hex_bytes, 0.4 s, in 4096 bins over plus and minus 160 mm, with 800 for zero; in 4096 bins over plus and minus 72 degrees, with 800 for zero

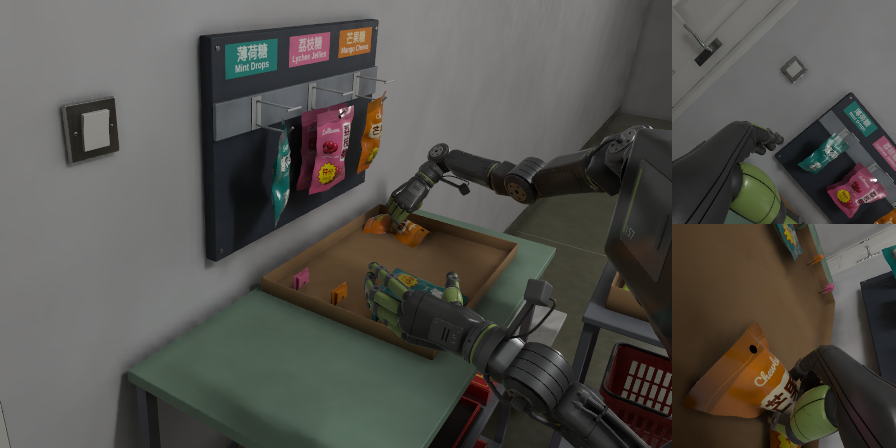R 213 673 1496, -35 91 22, -51 1 -86, 12, tips 15 30 125, 15 71 126, 7 44 71, -10 41 63, -21 39 57. L 137 409 737, -14 -2 99, 99 10 14, 96, tips 15 12 123, 21 -106 124, 4 -106 125, -13 -107 122, -28 -104 102. Base. Camera 699, 3 41 91, 100 -6 0

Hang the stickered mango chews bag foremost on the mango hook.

7427FF66A800800800E5380080080080080080080080580F8017FE80C8008008008028027FB800800800000800800800800800800800800800800800800800800800800800800
